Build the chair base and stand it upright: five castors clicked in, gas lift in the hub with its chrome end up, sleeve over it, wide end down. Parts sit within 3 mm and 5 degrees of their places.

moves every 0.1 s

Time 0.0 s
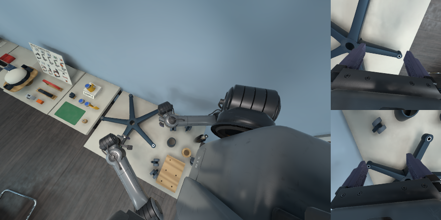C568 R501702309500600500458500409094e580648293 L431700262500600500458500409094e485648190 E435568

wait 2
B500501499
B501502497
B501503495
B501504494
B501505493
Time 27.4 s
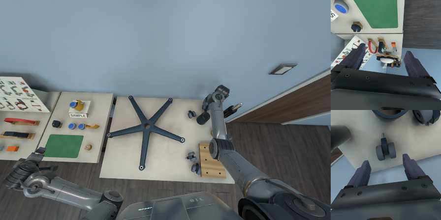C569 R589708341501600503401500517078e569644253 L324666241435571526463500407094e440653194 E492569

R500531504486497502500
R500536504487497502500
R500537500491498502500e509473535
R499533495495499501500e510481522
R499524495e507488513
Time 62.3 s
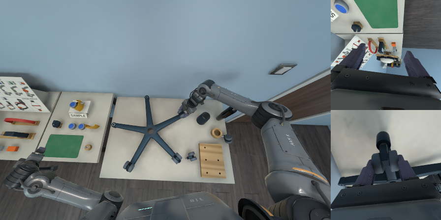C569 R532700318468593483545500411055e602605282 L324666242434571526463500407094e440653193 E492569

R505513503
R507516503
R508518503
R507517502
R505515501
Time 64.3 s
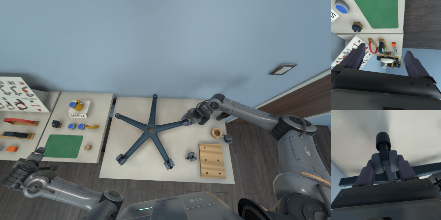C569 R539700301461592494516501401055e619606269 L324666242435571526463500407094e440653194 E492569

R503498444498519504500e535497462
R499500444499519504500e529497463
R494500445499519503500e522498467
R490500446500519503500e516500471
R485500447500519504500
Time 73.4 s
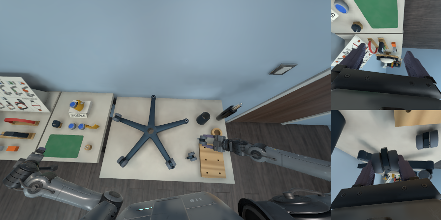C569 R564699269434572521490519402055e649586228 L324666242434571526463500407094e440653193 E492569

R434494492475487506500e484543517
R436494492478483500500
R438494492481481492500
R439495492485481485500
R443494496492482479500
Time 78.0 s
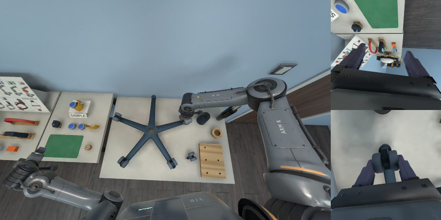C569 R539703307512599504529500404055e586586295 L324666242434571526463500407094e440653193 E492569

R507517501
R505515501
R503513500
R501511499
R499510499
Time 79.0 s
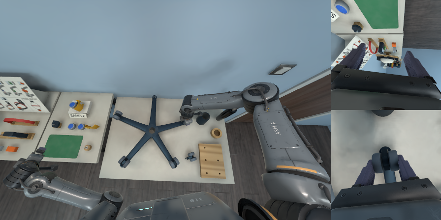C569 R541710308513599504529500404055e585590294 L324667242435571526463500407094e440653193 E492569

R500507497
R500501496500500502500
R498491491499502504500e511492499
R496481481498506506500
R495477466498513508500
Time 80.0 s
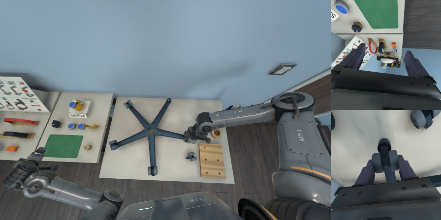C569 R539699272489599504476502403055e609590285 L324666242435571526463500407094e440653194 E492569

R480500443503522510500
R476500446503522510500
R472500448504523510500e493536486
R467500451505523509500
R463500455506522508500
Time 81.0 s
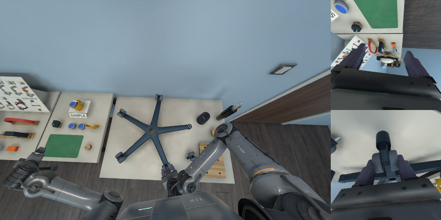C569 R502699224483589543408501461055e575633269 L324666241434571526463500407094e440653193 E492569

R458500483507516503500
R468500489506511501500
R483500496503504500500
hold
R499501502500497500500
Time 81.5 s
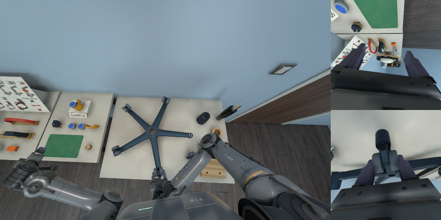C569 R491699220489585551403501478055e558641257 L324666242435571526463500407094e440653193 E492569

hold
hold
R499500500500500500500
hold
hold
hold
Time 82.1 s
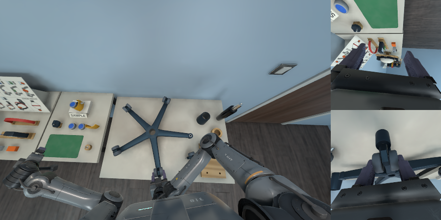C569 R491699219489585551402500478055e558641257 L324666242435571526463500407094e440653193 E492569

R500500501500499500523
hold
hold
hold
hold
hold
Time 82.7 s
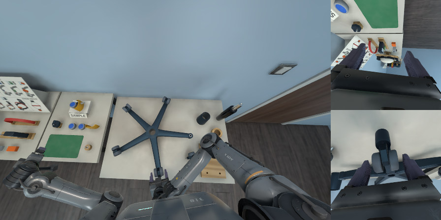C569 R491699220488585551402500478078e558641258 L324666242434571526463500407094e440653193 E492569

R500499499
R501490495501498499500
R503478489501497499500
R501468487501488496500
R500462490503475492500
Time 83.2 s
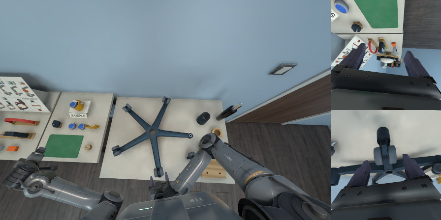C569 R491691216486585551405503469078e558641257 L324666242434571526463500407094e440653193 E492569

R504472501506465488500
R509488512508459485500
R515501516508456484500
R518507513508455484500
R519509509509456484500
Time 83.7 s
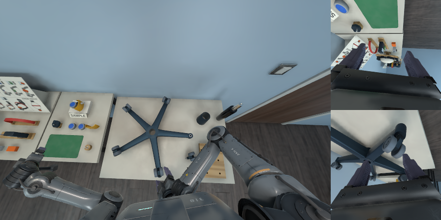C569 R497685220471584545458531415078e568635266 L324666242435571526463500407094e440653193 E492569

R518508508510456483500
R518507508510456483500
R519507507510457483500
R519506507510457483500
R518506507510457483500
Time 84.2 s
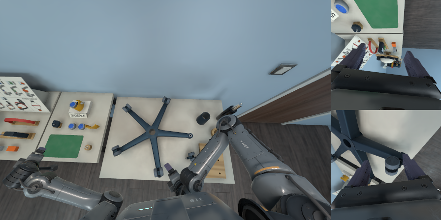C569 R508688224465587534545548424078e576625276 L324666242435571526463500407094e440653193 E492569

R518507507509456483500
R518508507509456483500
R518508507509456483500
R518509507508456483500
R519509507507456483500e475476520
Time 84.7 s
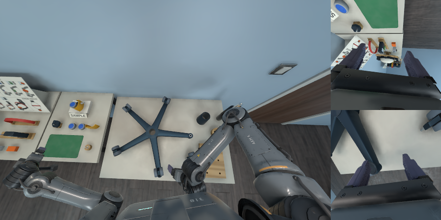C569 R518692228470593521595531496078e579617283 L324666242435571526463500407094e440653193 E492569

R519510508507456483500e468472523
R519511510506456483500e493483511
R521511509504456482500e519500499
R523511508503456482500e517504497
R522512509502455483500e496495503
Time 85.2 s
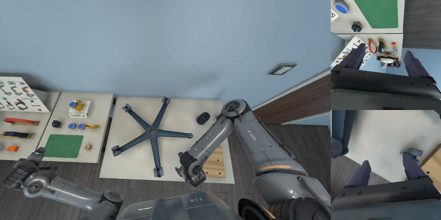C569 R529698233488599512569499572078e576610287 L324666242435571526463500407094e440653193 E492569

R521513511500455482500
R524514512498456481500
R527515512496456481500
R528517513495458481500
R525519512495466484500
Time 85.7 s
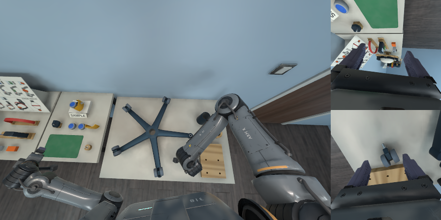C569 R543706239515598509490493599078e566605291 L324666242434571526463500407094e440653193 E492569

R519519509495476488500
R512512505497486493500e502506497
R504504502e505504498
hold
hold
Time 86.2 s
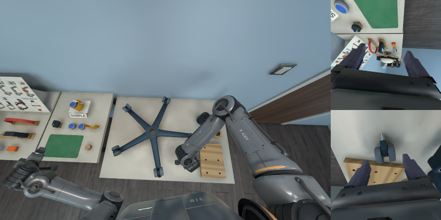C569 R548712242524597509466500594078e565607290 L324666242435571526463500407094e440653193 E492569

R502512500e515512494
R506525501e530523487
R509530502e534525483
R508530503e532521483
R505525503e526517484
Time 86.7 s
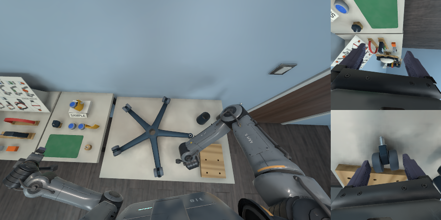C569 R551724243525597509466500594078e578617283 L324666242435571526463500407094e440653193 E492569

R504517502e520512487
R502509500e511506493
R501503500
hold
hold
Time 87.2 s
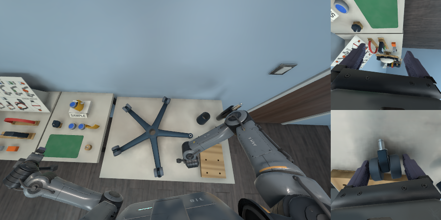C569 R552729243524597509466500594078e583620279 L324666242434571526463500407094e440653193 E492569

R500499500499501500460
R500499500499501500460
R500500501500500500460
hold
hold
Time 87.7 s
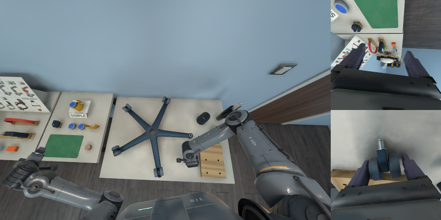C569 R553729243524597508467500594069e584620280 L324666242434571526463500407094e440653193 E492569

R500500500500500500460
R500500500500500500490
R500500500500500500490
R500498499500500500490
R500489499e507500499
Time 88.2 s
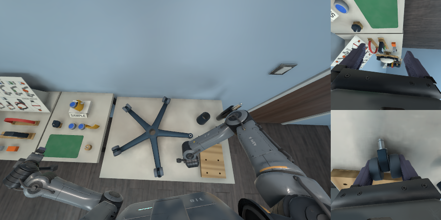C569 R552728243524597508467500594060e584620280 L324666242434571526463500407094e440653193 E492569

R500478501500502500500e509496500
R500468504500510499500
R499464508500520499500e500482513
R500469510500532498500e494473520
R500476511500542497500e496470519
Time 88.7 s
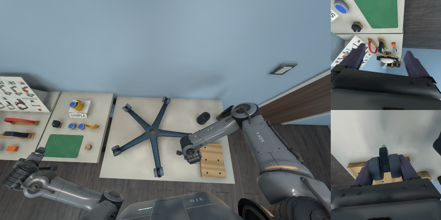C569 R552711247527596499504500600060e586612285 L324666242435571526463500407094e440653193 E492569

R498482511499547496500e509477510
R498486511499547497500e520482503
R498488511499547498500e522480502
R497489511498547498500e526482499
R495490512498547498500e532489492
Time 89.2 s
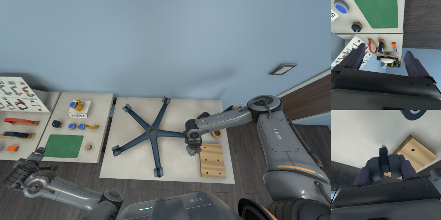C569 R551704253519594473581500558060e595600287 L324666242435571526463500407094e440653193 E492569

R495491512498546499500e534492487
R495491512497546499500
R495491513497547500500
R494492514497547500500
R494492514497546501500
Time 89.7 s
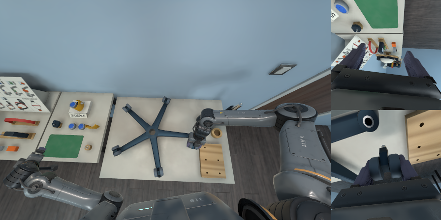C569 R547699260490592463596500473060e615597278 L324666242435571526463500407094e440653193 E492569

R494491516498546501500
R494490517498547501500
R494491519498547502500
R495491521499546503500
R496490524499546503500
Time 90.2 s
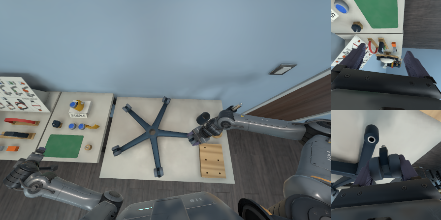C569 R544694271461590483539500408060e631595262 L324666242435571526463500407094e440653193 E492569

R496491525499544503500
R496496522500535502500
R497501518500524501500
R498502510500512501500
R500501503
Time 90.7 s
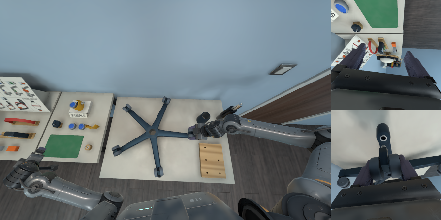C569 R543693280455589503492500400060e636594256 L324666242434571526463500407094e440653193 E492569

hold
R500500499500500500500
R500501499
R502505498500501500500
R503510498
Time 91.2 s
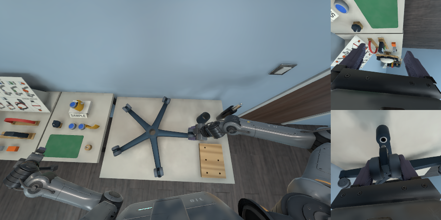C569 R543695279455589504491500400060e636595255 L324666242434571526463500407094e440653193 E492569

R502512498
R500511500
R499510500e497503504
R499509500
R496508501
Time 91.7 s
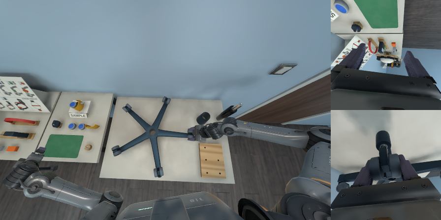C569 R543701279455589504491500400060e635597256 L324666242434571526463500407094e440653193 E492569

R491509501
R491510501
R496510501
R503511500
R507513500
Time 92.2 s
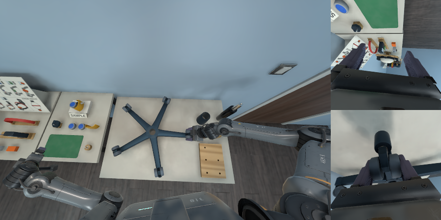C569 R541706279455589504491500400060e632601258 L324666242434571526463500407094e440653193 E492569

R508517499
R508519498
R507517498
R505515498
R503513499
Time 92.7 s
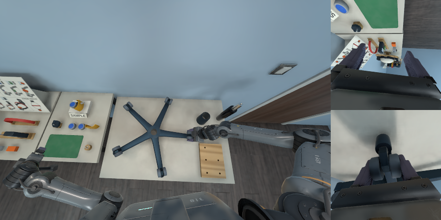C569 R545714279455589504491500400060e631604257 L324666242435571526463500407094e440653193 E492569

R500511499
R499510500
R500512499
R499512499
hold
hold
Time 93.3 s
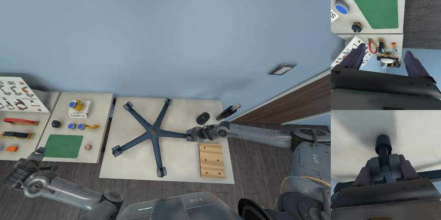C569 R544715279454589503491499400060e630605257 L324667242435571526463500407094e440653193 E492569

hold
R500507498
R501501499
R499494504500498499500
R496486510500496499500e497492510
R493480517500493499500
